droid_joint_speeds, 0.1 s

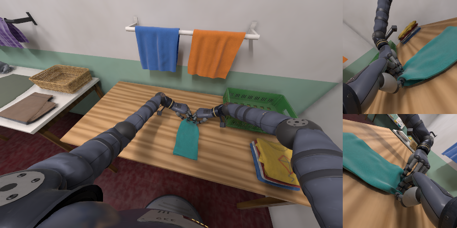R joints 78 15 -121 46 -9 45 76, 626 -34 16, 7 23 -97, 1 97 23, 2, tips 17 41 122, 21 59 124, 4 58 124, -13 55 122, -28 57 109. L joints 50 10 -34 41 92 -76 -93, 622 42 33, 5 -39 -92, 6 92 -39, 4, tips 17 -41 122, 21 -61 125, 4 -60 124, -12 -56 122, -28 -58 109. Torso joints 696. Base. Head 14 48. Camera 126 19 626, 65 16 -74, 24 -97 0

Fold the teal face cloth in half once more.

[0.18, 0.26, -0.01, 0.60, -0.06, -0.40, -0.06, 1.00, 0.000, 0.000, 0.000, 0.000, 0.000, 0.000, 0.000, 0.000, 0.000, 0.000, 0.000, 0.000, 0.000, 0.000, 0.000, -0.12, 0.13, -0.07, 0.48, -0.13, 0.12, 0.22, 1.00, 0.000, 0.000, 0.000, 0.000, 0.000, 0.000, 0.000, 0.000, 0.000, 0.000, 0.000, 0.000, 0.000, 0.000, 0.000, 0.000, 0.000, 0.000, 0.00, 0.00, 0.00]
